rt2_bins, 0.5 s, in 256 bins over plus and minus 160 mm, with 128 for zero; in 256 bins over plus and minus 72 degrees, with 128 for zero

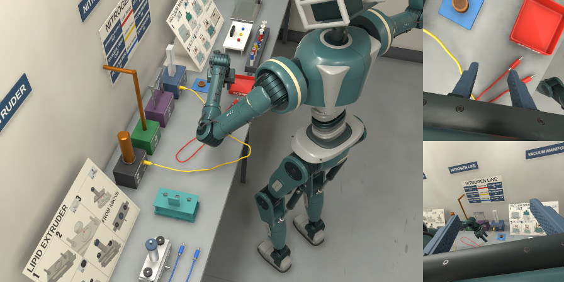R 262 -333 658, 64 76 -7, 76 -64 3, 110. L 439 139 117, 25 -21 -94, -66 -75 0, 48. Base. Camera -687 1049 1497, 51 -39 -77, -61 -79 -1

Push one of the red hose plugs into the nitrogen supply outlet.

0 128 128 128 128 128 128 0 104 112 119 128 129 92 144 128 128 128
